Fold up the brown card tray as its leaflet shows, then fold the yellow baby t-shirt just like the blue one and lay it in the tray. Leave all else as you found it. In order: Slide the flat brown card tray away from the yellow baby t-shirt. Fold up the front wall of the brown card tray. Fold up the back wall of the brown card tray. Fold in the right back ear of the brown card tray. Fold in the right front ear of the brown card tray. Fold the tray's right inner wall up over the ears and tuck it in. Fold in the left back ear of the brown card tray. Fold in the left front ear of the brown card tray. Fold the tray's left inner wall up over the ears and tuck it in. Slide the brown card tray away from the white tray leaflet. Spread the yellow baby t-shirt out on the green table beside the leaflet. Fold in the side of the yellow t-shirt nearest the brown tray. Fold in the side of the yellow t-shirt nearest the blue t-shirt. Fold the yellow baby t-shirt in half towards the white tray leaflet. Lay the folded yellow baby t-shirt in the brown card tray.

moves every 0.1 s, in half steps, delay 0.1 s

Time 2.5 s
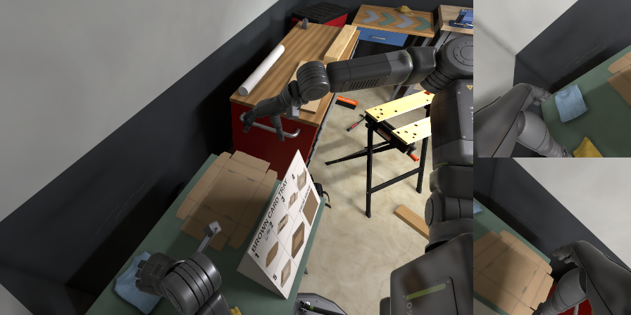C549 R518622383500600500408500538096t515488623i521606624m504606625r487607622l472604602e620564373 L459648286500600500592500462096t515512623i521394624m504394625r487393622l472396602e510654229

hold
hold
E498501
E482509
E454523
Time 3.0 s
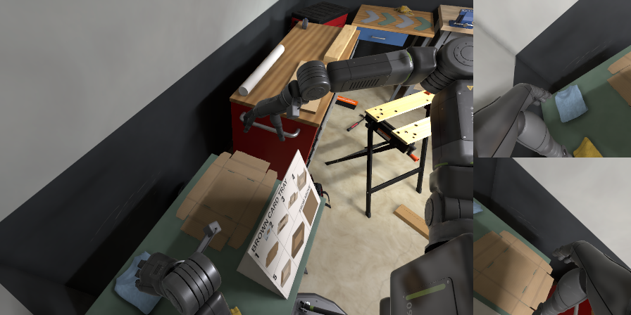C549 R518621382500600500408500538096t515488623i521606624m504606625r487607622l472604602e620564373 L458647286499600500592500462096t515512623i521394624m504394625r487393622l472396602e510654229

E420540
E391555
E375563
E375563
E392555
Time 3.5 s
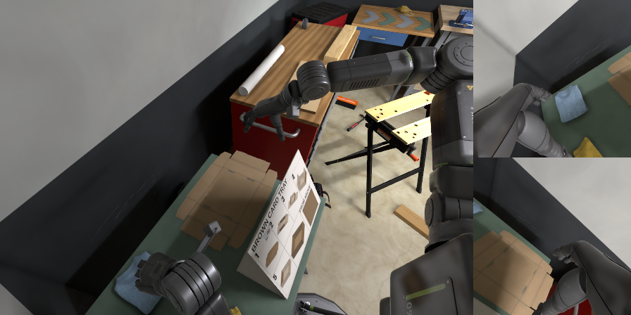C549 R519621382500600500408500538096t515488623i521606624m504606625r487607622l472604602e620564373 L458647286499600500592500462096t515512623i521394624m504394625r487393622l472396602e510654229

E422539
L501498496501500498500
hold
L502498498500500500500
hold
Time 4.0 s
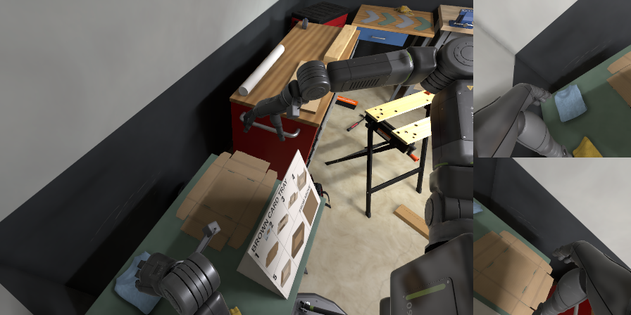C549 R519621382500600500408500538096t515488623i521606624m504606625r487607622l472604602e620564373 L458647285500600500592500462096t515512623i521394624m504394625r487393622l472396602e510654229

hold
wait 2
E507500
E529499
E561496
E594494
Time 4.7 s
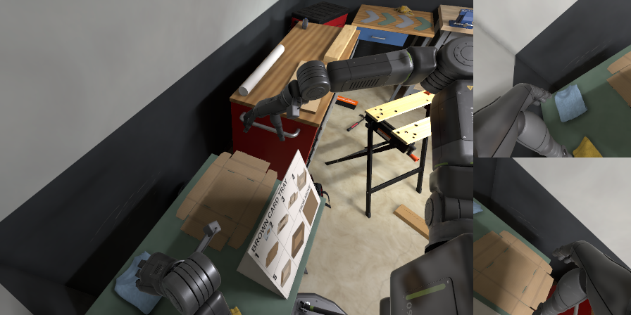C549 R519621382500600500408500538096t515488623i521606624m504606625r487607622l472604602e620564373 L459647286500600500592500462096t515512623i521394624m504394625r487393622l472396602e510654229

E616492
E624492
E613492
E586494
hold
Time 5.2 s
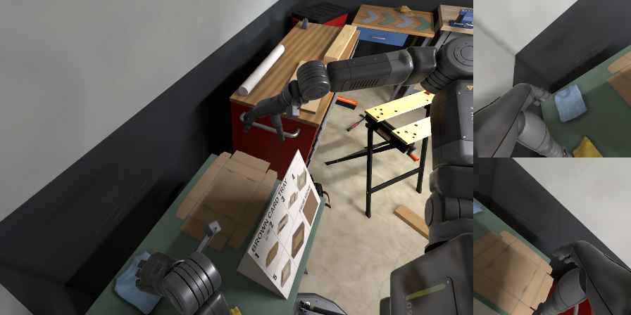C549 R518621382500600500408500538096t515488623i521606624m504606625r487607622l472604602e620564373 L459647286500600500592500462096t515512623i521394624m504394625r487393622l472396602e510654229

hold
hold
hold
hold
hold
hold
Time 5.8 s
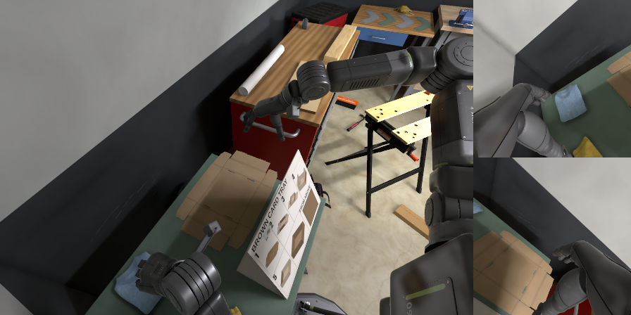C549 R519621382500600500408500538096t515488623i521606624m504606625r487607622l472604602e620564373 L459647286500600500592500462096t515512623i521394624m504394625r487393622l472396602e510654229

R541504501502488496500
R578510506502478493500
R582512505500476493500 L503496498
R568510503500480493500
R558508500501482494500e532622516
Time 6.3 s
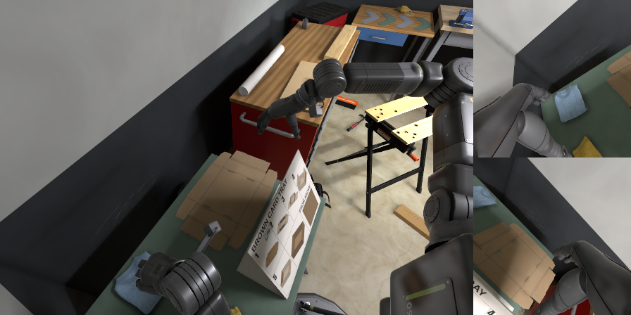C549 R534624384504600501403504524096t515488623i521606624m504606625r487607622l472604602e633581376 L459647286500600500592500462096t515512623i521394624m504394625r487393622l472396602e510654229

R550508499501482494500e503676520
R544508499501484494500e473682511
R546508500502486493500e472634496
R550508502502486493500e489582489
R560508502502482493500e508558484
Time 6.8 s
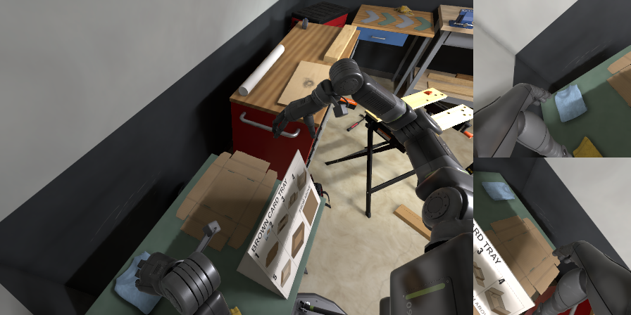C549 R546626385507600503401507510096t515488623i521606624m504606625r487607622l472604602e630619378 L458647286500600500592500462096t515512623i521394624m504394625r487393622l472396602e510654229

R578512503501478492500
R592514505500474490500e523554475
R598516506500470490500e542532473
R599514507501470489500e552516473
R596514507503472490500e554508471
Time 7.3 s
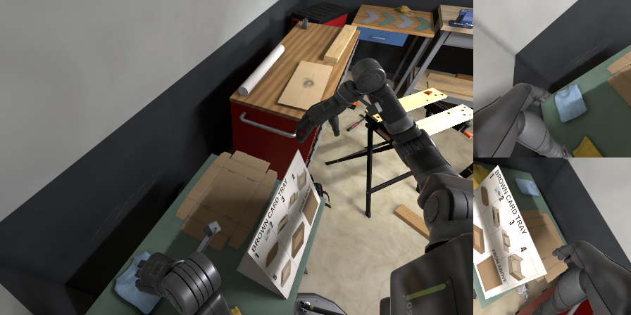C549 R570631387513599506402514486096t515488623i521606624m504606625r487607622l472604602e638631371 L459647286500600500592500462096t515512623i521394624m504394625r487393622l472396602e510654229

R595514505503472490500e555502470
R595514505501470489500e557496469
R595514505501470489500e558490468
R595514505500470490500e557486466
R596514507500470490500e562478462
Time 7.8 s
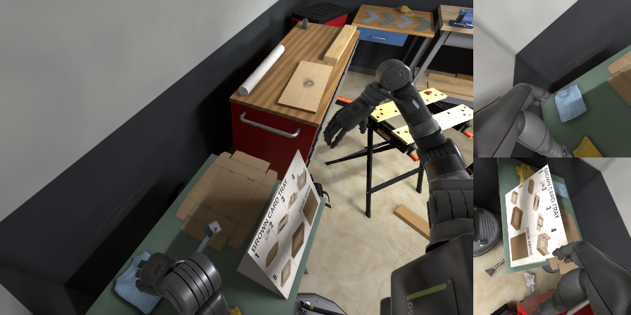C549 R595635389519598512411522461096t515488623i521606624m504606625r487607622l472604602e654631362 L459647285500600500592500462096t515512623i521394624m504394625r487393622l472396602e510654229

R593514506503472490500e565466460
R593514506503472490500e565458457
R595514505501472492500e560460454
R576510504501476492500e543466464
R538504501e519478485
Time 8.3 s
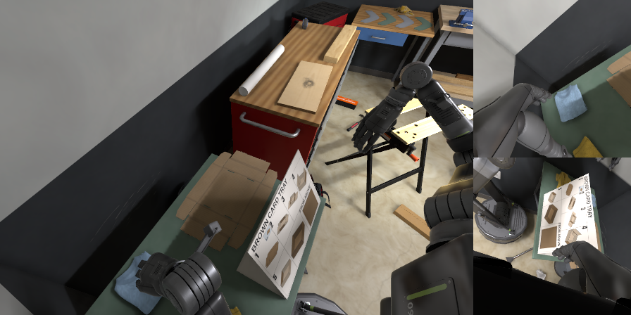C549 R620639392522596518425529440096t515488623i521606624m504606625r487607622l472604602e669621351 L459647285500600500592500462096t515512623i521394624m504394625r487393622l472396602e510654229

hold
hold
hold
R499498498500500500500
R499498498
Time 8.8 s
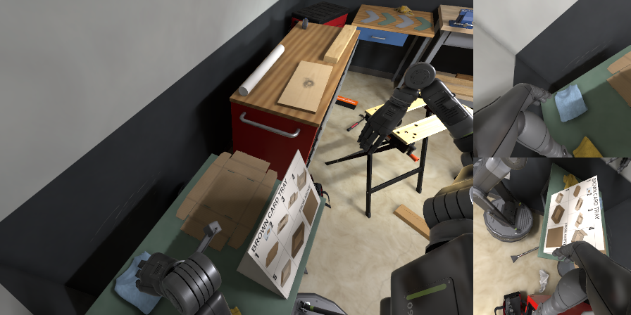C549 R621639392523596519426529439096t515488623i521606624m504606625r487607622l472604602e670621350 L459647285500600500592500462096t515512623i521394624m504394625r487393622l472396602e510654229

R494498502496512498500
R490496507492526493500
R489496511490532490500
R489496511490534490500e485496519
R489496511488534491500
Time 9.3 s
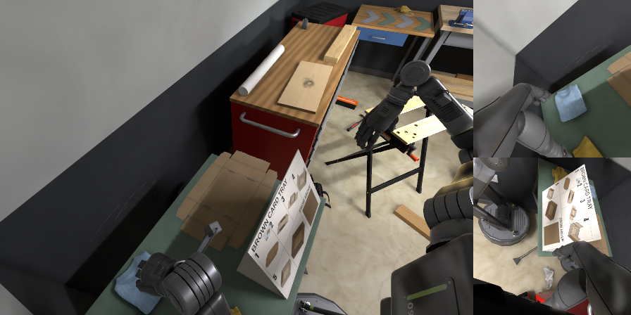C549 R619639394531595506416530454096t515488623i521606624m504606625r487607622l472604602e668619354 L459647285500600500592500462096t515512623i521394624m504394625r487393622l472396602e510654229

R490494513490534493500
R491494512491534492500
R490494510490534490500
R490496510488534491500e483498518
R491496512488534491500
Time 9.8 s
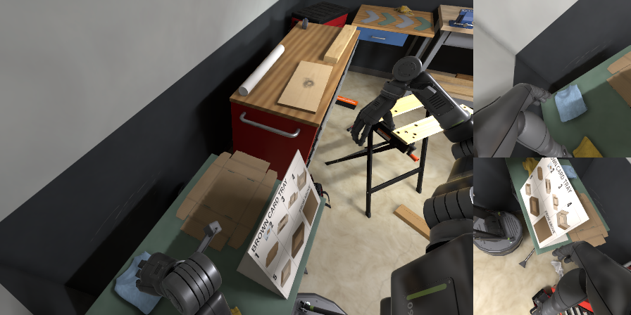C549 R617638397537592485408533479096t515488623i521606624m504606625r487607622l472604602e664617358 L459647285500600500592500462096t515512623i521394624m504394625r487393622l472396602e510654229

R491496512491534492500
R491496512491534492500
R491496512490532493500
R493496510490532493500
R495496506494522495500
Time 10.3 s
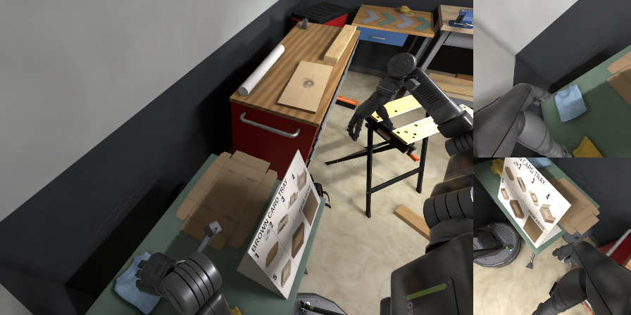C549 R615638400535587465408539504096t515488623i521606624m504606625r487607622l472604602e661616361 L459647285500600500592500462096t515512623i521394624m504394625r487393622l472396602e510654229

R497496500498508497500
hold
hold
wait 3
R499496496
hold
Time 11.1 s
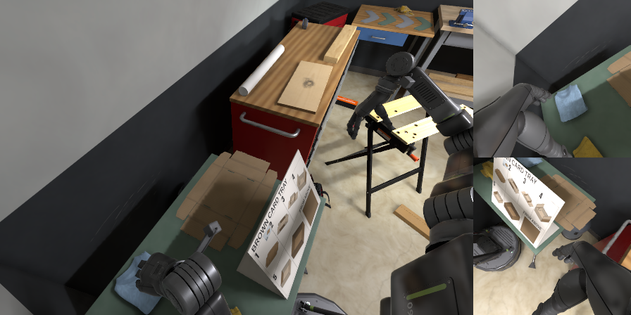C549 R615637400535586463409541507096t515488623i521606624m504606625r487607622l472604602e661616361 L459647285500600500592500462096t515512623i521394624m504394625r487393622l472396602e510654229

hold
hold
R492502499486502505500
R485506497472506509500
R482508496467508510500
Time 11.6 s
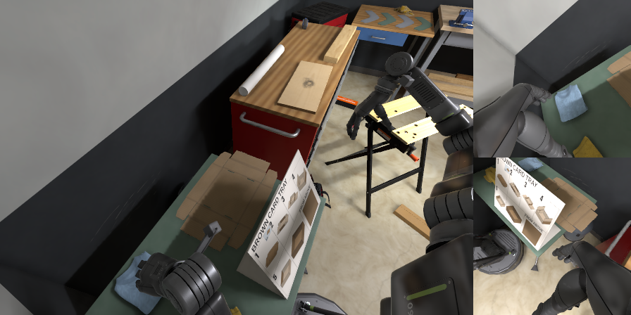C549 R614638399532583453408538505096t515488623i521606624m504606625r487607622l472604602e660615362 L459647285500600500592500462096t515512623i521394624m504394625r487393622l472396602e510654229

R479508496467508510500
R481508495466508511500
R482506493467506510500
R489504496481504505500
R496500498494502502500
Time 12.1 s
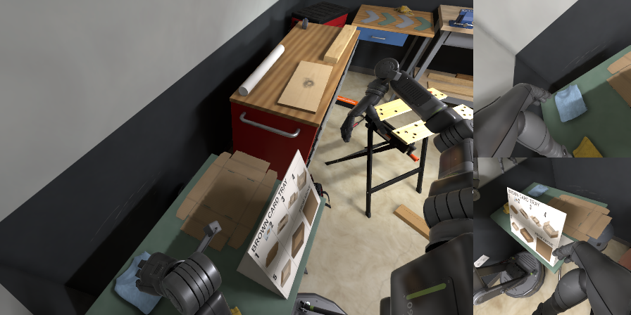C549 R609640398522569431405531501096t515488623i521606624m504606625r487607622l472604602e656615366 L459647285500600500592500462096t515512623i521394624m504394625r487393622l472396602e510654229

hold
hold
B504499499
B514495496
B527490493
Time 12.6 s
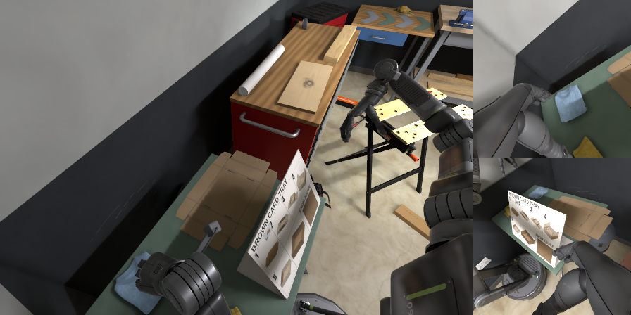C549 R609639398521569431405530502096t515488623i521606624m504606625r487607622l472604602e654615367 L458647287499600500592501461096t515512623i521394624m504394625r487393622l472396602e508654231

B540486490
B548484488
B552482487
B550482487
B543485489
